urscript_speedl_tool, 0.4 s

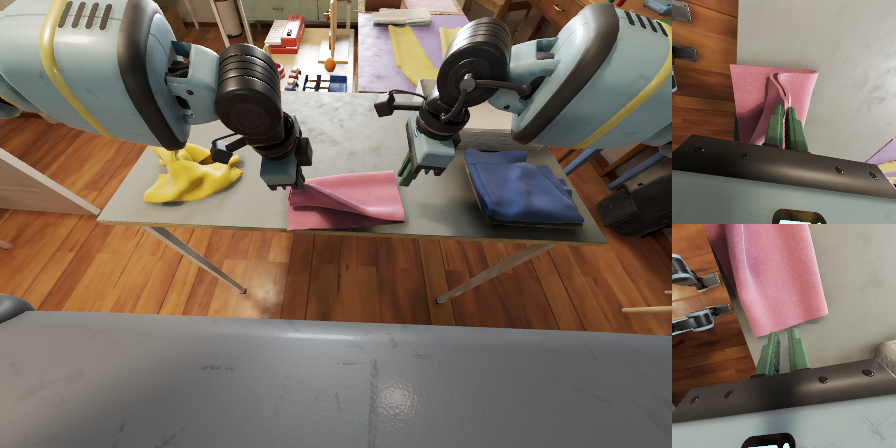R 138 338 311, -11 99 7, 4 -7 100, 13. L -75 347 305, 11 97 22, 1 -23 97, 5. Base. Camera 429, 0 86 51, 100 0 0

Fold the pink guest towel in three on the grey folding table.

speedl(in_tool([0.000, 0.000, 0.000, 0.00, 0.00, 0.00]), a=5) # right
rq_move(225) # right
speedl(in_tool([0.013, -0.072, 0.030, -0.51, 0.06, -0.04]), a=5) # left
rq_move(241) # left
set_base([0.000, 0.000, 0.000])
